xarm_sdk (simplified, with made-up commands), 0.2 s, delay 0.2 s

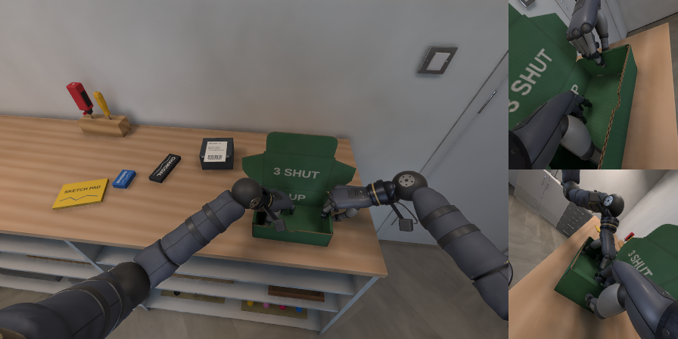R 533 -130 51, 1 28 -96, -3 96 28, 0, tips 17 38 121, 17 57 123, 7 46 61, -10 43 56, -22 41 51. L 524 11 14, 1 -1 -100, -73 68 -1, 67, tips 17 10 122, 15 -100 125, 7 -43 74, -10 -40 66, -21 -39 60. Base. Camera 123 15 622, 70 13 -70, 18 -98 0
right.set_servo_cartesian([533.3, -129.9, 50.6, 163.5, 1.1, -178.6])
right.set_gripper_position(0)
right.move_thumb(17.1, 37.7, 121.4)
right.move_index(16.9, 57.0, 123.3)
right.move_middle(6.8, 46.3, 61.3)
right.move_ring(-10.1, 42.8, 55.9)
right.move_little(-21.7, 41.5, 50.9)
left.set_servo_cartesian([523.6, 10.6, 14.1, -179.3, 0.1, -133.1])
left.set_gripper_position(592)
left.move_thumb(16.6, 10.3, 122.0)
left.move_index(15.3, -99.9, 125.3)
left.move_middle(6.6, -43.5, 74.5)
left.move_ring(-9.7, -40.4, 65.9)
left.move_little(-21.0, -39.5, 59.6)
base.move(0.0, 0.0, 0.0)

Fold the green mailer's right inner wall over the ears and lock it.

right.set_servo_cartesian([534.0, -129.2, 25.4, 166.0, 0.0, -178.6])
right.set_gripper_position(3)
right.move_thumb(16.4, 43.3, 119.8)
right.move_index(16.9, 51.0, 121.3)
right.move_middle(6.8, 45.1, 62.4)
right.move_ring(-10.3, 43.0, 55.6)
right.move_little(-21.3, 41.5, 50.9)
left.set_servo_cartesian([523.8, 11.3, 1.5, -180.1, -0.3, -133.6])
left.set_gripper_position(461)
left.move_thumb(16.4, 8.2, 122.4)
left.move_index(18.1, -93.6, 126.7)
left.move_middle(6.6, -43.5, 74.6)
left.move_ring(-9.8, -40.2, 65.8)
left.move_little(-20.7, -39.5, 59.7)
